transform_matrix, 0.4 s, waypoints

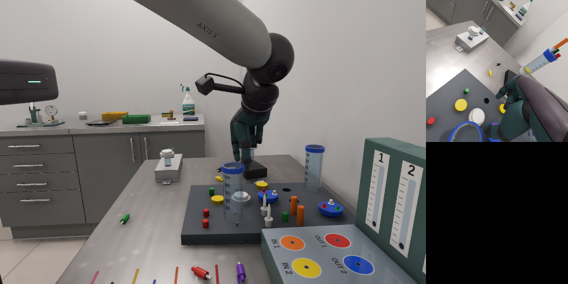R 552 192 119, -1 1 -100, -32 95 1, 34, tips 14 13 125, 15 81 125, 6 43 74, -10 40 66, -22 39 60. Base. Camera 594 -337 290, -19 95 -23, 98 19 -3
matrix: -0.946 -0.323 -0.008 0.552 -0.323 0.946 0.012 0.192 0.003 0.014 -1.000 0.119; gripper: 0.034; thumb: 0.014 0.013 0.125; index: 0.015 0.081 0.125; middle: 0.006 0.043 0.074; ring: -0.010 0.040 0.066; little: -0.022 0.039 0.060
base: 0.000 0.000 0.000

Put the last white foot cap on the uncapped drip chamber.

matrix: -0.866 -0.500 -0.006 0.552 -0.500 0.866 0.001 0.191 0.004 0.004 -1.000 0.035; thumb: 0.015 0.013 0.125
